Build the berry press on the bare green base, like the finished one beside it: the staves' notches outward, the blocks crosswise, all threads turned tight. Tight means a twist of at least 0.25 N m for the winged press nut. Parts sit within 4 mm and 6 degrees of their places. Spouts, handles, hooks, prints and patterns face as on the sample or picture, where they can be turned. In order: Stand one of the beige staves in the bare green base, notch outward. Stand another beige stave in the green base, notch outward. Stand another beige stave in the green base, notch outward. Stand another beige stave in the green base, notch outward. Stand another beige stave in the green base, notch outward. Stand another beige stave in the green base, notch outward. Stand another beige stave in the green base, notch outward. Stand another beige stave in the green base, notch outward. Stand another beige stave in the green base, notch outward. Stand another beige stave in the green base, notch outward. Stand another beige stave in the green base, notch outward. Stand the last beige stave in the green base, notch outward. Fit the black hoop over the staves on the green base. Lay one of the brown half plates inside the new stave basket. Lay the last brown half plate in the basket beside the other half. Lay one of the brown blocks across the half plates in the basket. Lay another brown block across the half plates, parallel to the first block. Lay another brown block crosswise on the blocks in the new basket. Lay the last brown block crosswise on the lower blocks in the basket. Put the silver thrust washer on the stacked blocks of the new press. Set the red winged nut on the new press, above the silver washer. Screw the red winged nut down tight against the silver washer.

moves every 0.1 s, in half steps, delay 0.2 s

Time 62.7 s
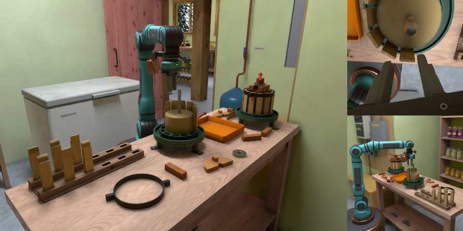C519 R497564514501600501458501409034

R396510395498450502500
R399514392498450502500
R403516389498450502500
R403520389498450500500
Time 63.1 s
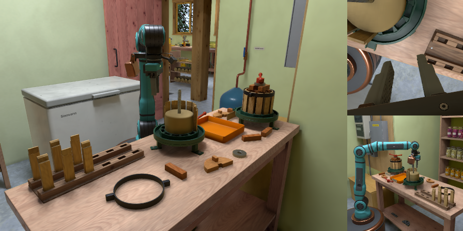C519 R478565495501600501488501401034

R404522386498450500500
R404524386498450500500
R405526388498452500500
R405528390498452500500
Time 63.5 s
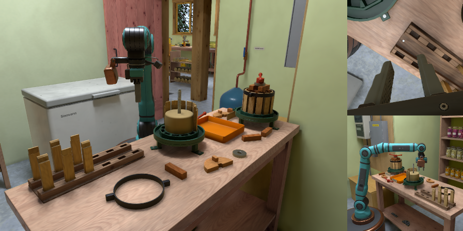C519 R462568477500600501516501401034

R406530392498450500500
R406534392498450500500
R406538394498450500500
R405546399498452500500
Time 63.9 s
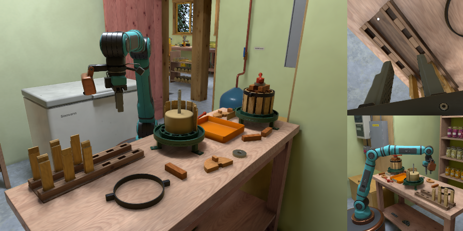C519 R447572459500600500543500410034

R407556406498452500500
R419568424498460500500
R438578444498468500500
R462582468
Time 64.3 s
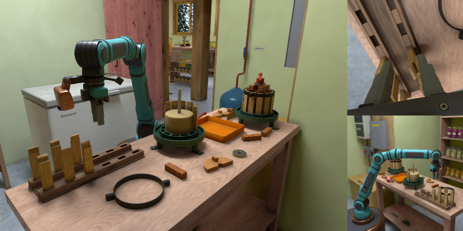C519 R432580443501600500566500425034

R482580486
R495570497
R500558500
R500536502
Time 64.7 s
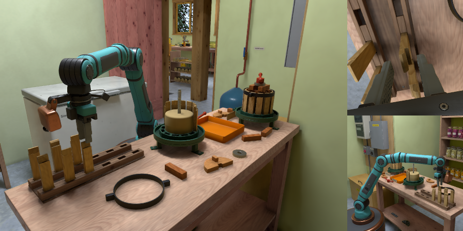C519 R425594437501600500573499432034

hold
hold
hold
hold
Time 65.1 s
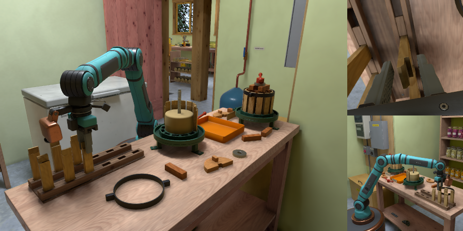C519 R425600437500600500573499432034

hold
R502498502
R504498501
hold
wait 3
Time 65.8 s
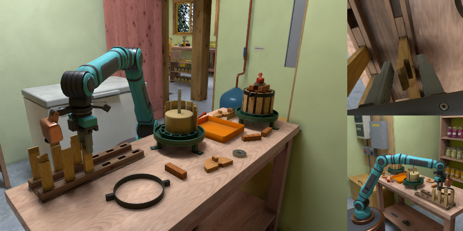C519 R426600437500600500573499432034

R500496502500500500466
hold
hold
hold
R500490502
